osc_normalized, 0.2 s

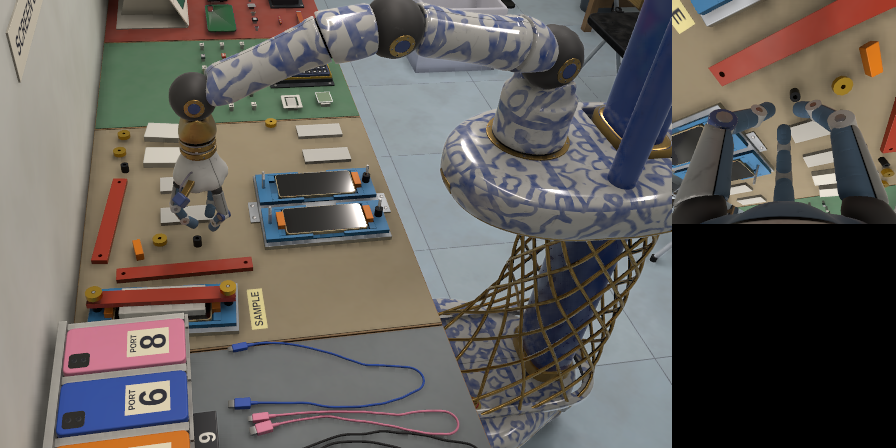R 682 69 61, -2 -1 -100, 61 -79 -1, 25, tips 0 -20 146, 18 10 147, -18 10 147. Base. Camera 687 1029 892, -19 -73 -66, -98 19 7

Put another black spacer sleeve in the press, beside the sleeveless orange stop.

[0.068, 0.007, -0.089, -0.003, -0.007, -0.059, 0.66, 0.000, 0.000, 0.000, 0.000, 0.000, 0.000, 0.000, 0.000, 0.000, 0.000, 0.000, 0.000]
